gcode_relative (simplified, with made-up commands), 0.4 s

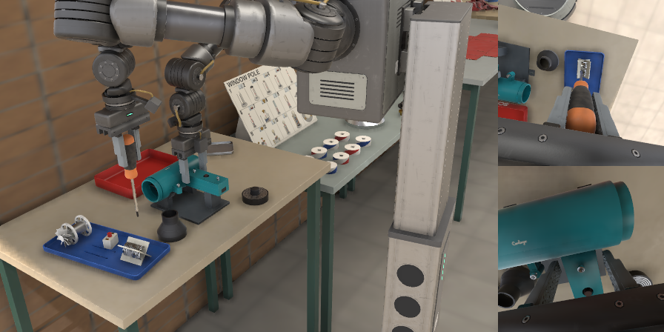R 499 28 89, 0 0 -100, -18 -98 0, 62. L 470 320 273, -1 -1 -100, 19 98 -1, 29. Base. Camera -284 1199 791, 42 -80 -44, -90 -44 -4

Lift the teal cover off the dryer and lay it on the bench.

T1 G91 G1 X-0.3 Y0.0 Z0.1 A0.0 B0.0 C0.0 S23.7
T2 G91 G1 X0.0 Y0.0 Z0.0 A0.0 B0.0 C0.0 S0.2
